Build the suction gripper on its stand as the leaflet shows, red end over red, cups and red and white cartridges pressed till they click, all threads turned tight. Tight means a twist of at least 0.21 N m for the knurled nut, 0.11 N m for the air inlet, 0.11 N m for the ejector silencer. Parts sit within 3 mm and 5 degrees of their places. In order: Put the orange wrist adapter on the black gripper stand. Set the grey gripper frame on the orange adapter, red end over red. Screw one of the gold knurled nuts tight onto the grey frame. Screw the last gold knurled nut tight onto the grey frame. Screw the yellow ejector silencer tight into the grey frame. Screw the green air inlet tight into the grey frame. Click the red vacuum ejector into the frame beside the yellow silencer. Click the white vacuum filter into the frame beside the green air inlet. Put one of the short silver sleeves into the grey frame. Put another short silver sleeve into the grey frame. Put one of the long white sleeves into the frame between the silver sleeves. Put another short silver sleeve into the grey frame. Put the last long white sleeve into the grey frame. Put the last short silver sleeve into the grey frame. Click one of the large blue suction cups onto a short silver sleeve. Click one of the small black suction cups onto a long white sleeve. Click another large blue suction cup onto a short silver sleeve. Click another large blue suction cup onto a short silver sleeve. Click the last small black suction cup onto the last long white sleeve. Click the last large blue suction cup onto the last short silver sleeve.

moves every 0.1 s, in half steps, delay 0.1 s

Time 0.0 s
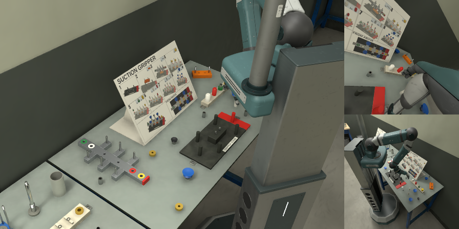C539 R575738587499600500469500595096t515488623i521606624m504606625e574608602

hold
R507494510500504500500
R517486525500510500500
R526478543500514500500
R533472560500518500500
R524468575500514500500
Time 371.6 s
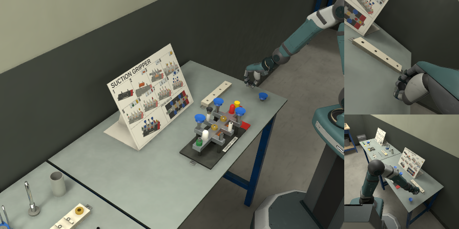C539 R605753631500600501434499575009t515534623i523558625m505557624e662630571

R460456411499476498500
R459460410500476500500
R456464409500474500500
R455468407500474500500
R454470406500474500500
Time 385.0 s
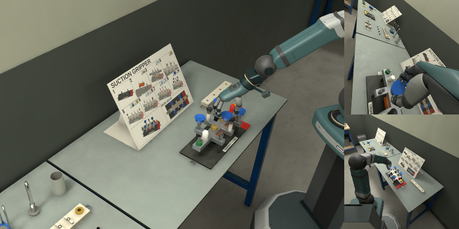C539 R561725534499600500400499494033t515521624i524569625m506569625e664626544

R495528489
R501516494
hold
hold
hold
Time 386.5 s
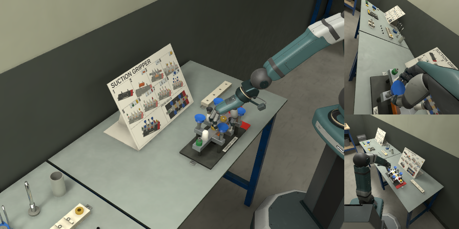C539 R559736530498600499400498492033t515521624i524569625m506569625e656628543

hold
hold
R500504500t500511498i499494499m500494499
R500508500t500499500i500499500m500499500
Rt500498500i500502500m500502500
Rt500496500i500504500m500504500
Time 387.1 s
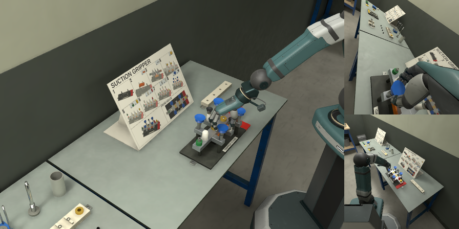C539 R559737530499600499400498492035t515520624i524570625m506569626e655629543

R502492499t500494500i500510500m500511500
R500482500t500494500i500509500
R500478500t500497500i500506500m500506500
R503480501501500497500t501500500i500501500
R516482502502498489500
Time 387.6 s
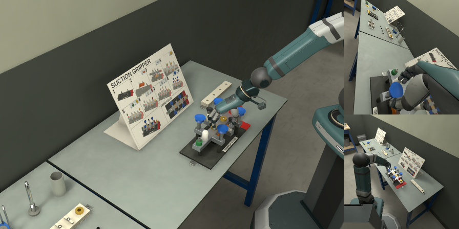C539 R559734530499600499400498492052t515513624i524580625m506580626e657628543

R528488503504498481500t500501500
R533494502503498479500
R528500503502498482500
R516510502501498487500
R506518501501500494500
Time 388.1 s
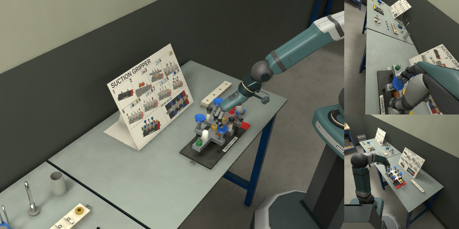C539 R566732530513599501401513490051t515514624i524579625m506580626e660627543

R500522500
R503528501
R503528501i500502500
R503520501i500503501
R506500501i500504501m501504501
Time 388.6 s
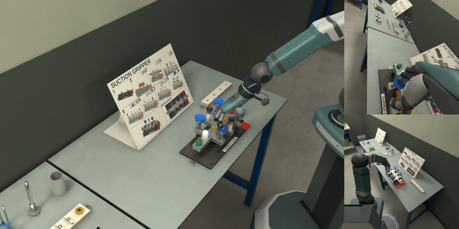C539 R566734530513599501401513490048t515514624i524576625m506577625e659627543

R506482501i500505501
R503480501
R500488500i500501500m499500500
Ri500499500m500499500
hold
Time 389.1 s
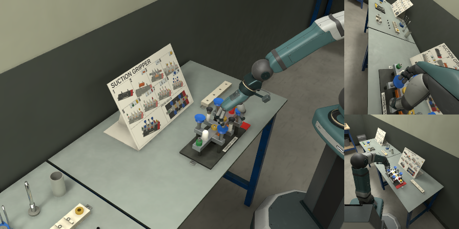C539 R567731531515599501402515490052t515514624i524581625m507581626e661627544

R500498500t500495500i500504500m500504500
R501484502i500504500
R502468506499502503500
R500452514499504506500
R501440523499506506500
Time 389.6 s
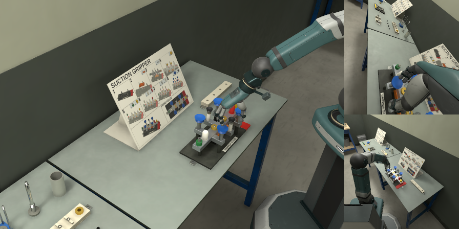C539 R567727531515599501401515491059t515510624i524584626m506584626e663626544

R502432532500506507500
R504428538499508510500
R504428538499510510500
R503432537499508510500
R501444533501506509500
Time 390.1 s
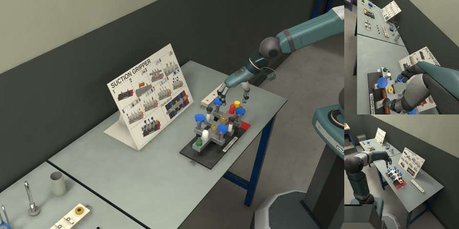C539 R567709539507600500400507498060t515509624i524584625m506584625e675624546

R501456531500506507500
R501476523501506504500
R501492516501504504500
hold
hold
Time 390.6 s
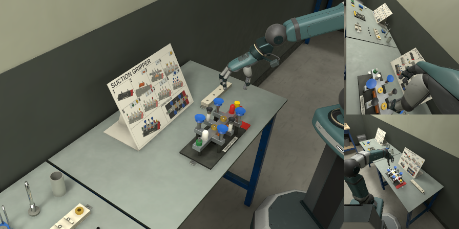C539 R567699546500600500400500503060t515509624i524584625m506584625e682623546

hold
hold
hold
hold
hold
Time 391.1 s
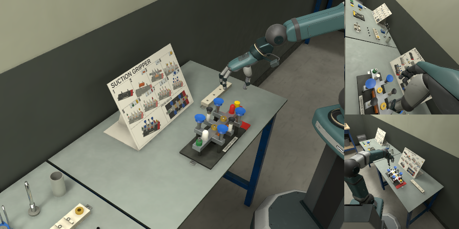C539 R567699546500600500400500504060t515509624i524584625m506584625e682623546

hold
hold
hold
hold
hold
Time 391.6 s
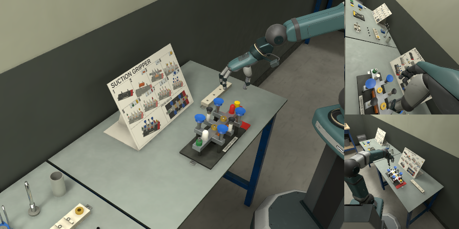C539 R567699546500600500400500504060t515509624i524584625m506584625e682623546

done
